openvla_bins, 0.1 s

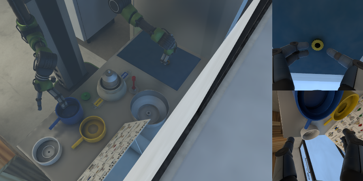R -415 78 1011, 22 92 33, 95 -12 -30, 126, tips 0 -75 146, 12 74 147, -12 74 147. L 206 -199 1345, -1 53 85, 61 -67 42, 42, tips 0 31 130, 12 -29 131, -12 -29 130. Base. Camera 1844, 1 -53 -85

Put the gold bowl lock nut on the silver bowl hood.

128 128 128 128 128 128 255 128 128 128 128 128 128 128 128 128 128 132 133 128 128 128 86 128 128 128 128 128 128 128 128 128 128 128 128
